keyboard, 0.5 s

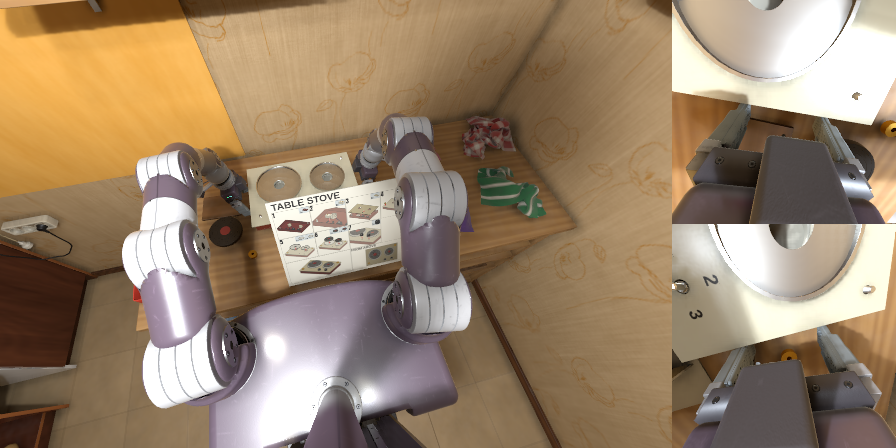R 87 781 613, -19 97 14, -20 -18 96, 90. L -324 778 512, 19 98 6, 23 1 -97, 90. Base. Camera 827, 0 88 47, 100 0 0

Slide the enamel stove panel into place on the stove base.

R> d17 r19 w4 k1 e10 j1 x1 L> a11 r18 s13 k2 q12
